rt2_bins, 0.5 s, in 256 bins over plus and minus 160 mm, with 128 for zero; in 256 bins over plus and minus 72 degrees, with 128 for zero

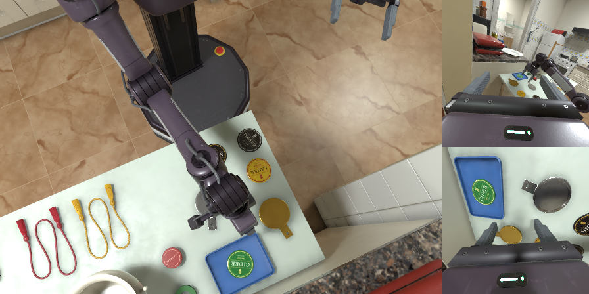R 619 -165 834, 21 7 -98, -98 -2 -21, 80. L 418 245 1058, 72 -69 -7, -67 -71 20, 110. Camera 640 -230 1713, -22 13 -97, 51 86 0

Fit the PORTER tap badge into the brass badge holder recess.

0 55 184 127 110 126 209 70 128 128 128 128 128 128 0
